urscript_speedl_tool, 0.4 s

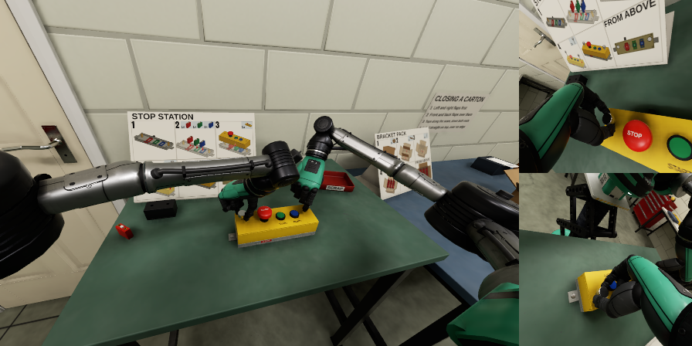R 155 339 378, -2 100 0, -46 -1 -89, 8, tips 21 30 124, 15 61 125, 7 45 63, -10 43 56, -22 41 51. L -30 340 336, 0 100 -1, 79 -1 -61, 8, tips 14 -30 124, 16 -62 125, 7 -45 63, -10 -43 56, -22 -42 51. Base. Camera 1298, 3 53 85, 100 -5 0

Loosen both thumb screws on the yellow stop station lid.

speedl(in_tool([-0.001, -0.001, 0.000, 0.02, 0.00, 1.77]), a=5) # right
rq_move(220) # right
set_thumb([0.001, -0.021, 0.003]) # right
set_index([-0.002, 0.022, 0.003]) # right
set_middle([0.000, 0.000, 0.000]) # right
set_ring([0.000, -0.003, 0.001]) # right
set_little([0.000, 0.000, 0.000]) # right
speedl(in_tool([0.000, 0.001, 0.001, 0.00, 0.00, 1.78]), a=5) # left
rq_move(220) # left
set_thumb([-0.002, 0.022, 0.003]) # left
set_index([-0.002, -0.023, 0.004]) # left
set_middle([0.000, 0.000, 0.000]) # left
set_ring([0.000, 0.002, 0.001]) # left
set_little([0.000, 0.000, 0.000]) # left
set_base([0.000, 0.000, 0.000])
